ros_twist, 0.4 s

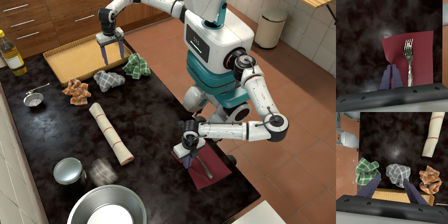R 478 -271 929, 0 0 -100, 100 8 0, 82. L 392 384 781, 1 0 -100, -100 -9 -1, 6. Base. Camera 755 910 1897, -29 -57 -77, -89 45 0

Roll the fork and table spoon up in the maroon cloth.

right_twist: {linear: {x: 0.000, y: 0.000, z: 0.000}, angular: {x: 0.00, y: 0.00, z: 0.00}}
right_gripper: {position: 0.082}
left_twist: {linear: {x: 0.005, y: 0.000, z: -0.010}, angular: {x: 0.00, y: 0.02, z: 0.00}}
left_gripper: {position: 0.004}
cmd_vel: {linear: {x: 0.000, y: 0.000}, angular: {z: 0.000}}
